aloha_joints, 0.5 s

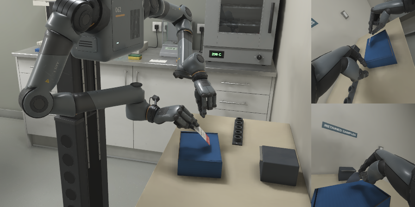R joints -15 33 -54 126 100 57 -63, 416 -47 140, 78 28 -56, 63 -40 67, 0, tips 16 39 122, 24 49 124, 6 45 64, -14 43 56. L joints 18 81 -73 130 -9 -21 65, 390 137 117, 13 -12 -98, -70 70 -17, 4, tips 17 -32 124, 25 -60 125, 6 -44 75, -13 -40 67. Torso joints 849. Base. Camera 757 -1067 613, -41 85 -35, 90 44 1
[0.318, 1.407, -1.266, 2.272, -0.162, -0.366, 1.126, 0.04, 0.017, -0.032, 0.124, 0.025, -0.060, 0.125, 0.006, -0.044, 0.075, -0.013, -0.040, 0.067, -0.256, 0.571, -0.944, 2.190, 1.748, 0.993, -1.101, 0.00, 0.016, 0.039, 0.122, 0.024, 0.049, 0.124, 0.006, 0.045, 0.064, -0.014, 0.043, 0.056, 0.849, 0.000, 0.000, 0.000]

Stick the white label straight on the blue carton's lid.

[0.317, 1.408, -1.265, 2.273, -0.163, -0.367, 1.127, 0.04, 0.017, -0.032, 0.123, 0.025, -0.060, 0.125, 0.006, -0.043, 0.075, -0.013, -0.040, 0.067, -0.261, 0.568, -0.998, 2.098, 1.611, 1.023, -0.952, 0.00, 0.017, 0.040, 0.122, 0.024, 0.047, 0.124, 0.006, 0.045, 0.067, -0.014, 0.042, 0.059, 0.849, 0.000, 0.000, 0.000]
